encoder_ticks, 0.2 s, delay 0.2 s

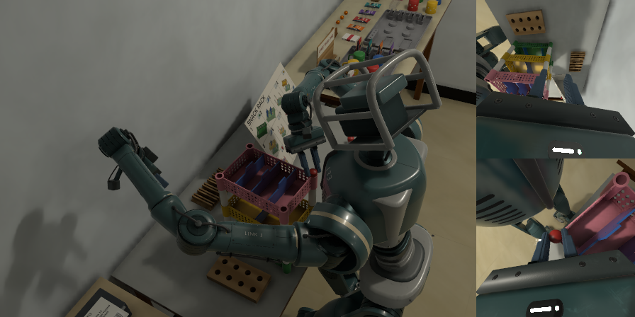R joints 92 35 -69 129 -52 83 -44, 211 -38 342, -42 31 -85, 60 80 -1, 24. L joints 109 35 -87 52 -63 109 -82, 548 245 418, -12 -35 -93, 95 -32 0, 34. Torso joints 361. Base. Camera -150 789 1291, 43 -57 -70, -85 -52 -10
3097,2442,1260,3518,1460,2997,1542,24,3289,2443,1061,2643,1333,3291,1113,34,361,0,0,2048

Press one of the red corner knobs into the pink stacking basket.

3090,2446,1259,3520,1457,2994,1538,41,3289,2444,1061,2644,1333,3291,1113,34,361,0,0,2048
